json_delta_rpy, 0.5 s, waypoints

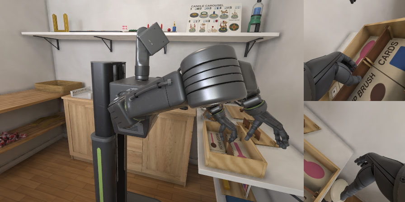R 531 -95 165, 0 0 -100, 100 0 0, 81, tips 13 -10 103, 18 89 104, 3 90 105, -11 90 102, -24 88 86. L 468 98 49, 2 0 -100, -96 28 -2, 18, tips 13 -24 105, 18 -55 105, 3 -55 105, -10 -55 102, -23 -56 92. Base. Camera 268 -648 422, -24 93 -27, 97 26 4

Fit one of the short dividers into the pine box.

{"right": {"position": {"x": -0.2, "y": -0.1, "z": 0.0}, "rotation": {"roll": -0.1, "pitch": 0.0, "yaw": 0.0}}, "left": {"position": {"x": 4.2, "y": 2.7, "z": 34.6}, "rotation": {"roll": 0.0, "pitch": -0.2, "yaw": 0.1}, "grip": 0.27, "thumb": {"thumb_x": 0.0, "thumb_y": 3.0, "thumb_z": 0.0}, "index": {"index_x": 0.0, "index_y": -2.9, "index_z": 0.0}, "middle": {"middle_x": 0.0, "middle_y": -3.0, "middle_z": 0.0}, "ring": {"ring_x": 0.0, "ring_y": -3.1, "ring_z": 0.0}, "little": {"little_x": 0.0, "little_y": -3.0, "little_z": 0.0}}, "base": {"forward": -0.1, "left": -0.2, "turn_left": 0.0}}
